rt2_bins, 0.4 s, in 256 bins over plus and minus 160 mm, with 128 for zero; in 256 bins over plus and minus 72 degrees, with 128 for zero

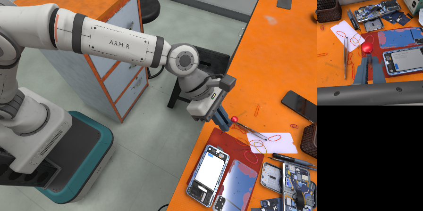R 311 -731 93, -11 -75 -65, -99 14 1, 8. Camera 78 -651 516, 41 23 -88, 48 -88 -1

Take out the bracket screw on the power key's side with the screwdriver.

0 78 127 135 128 128 89 255
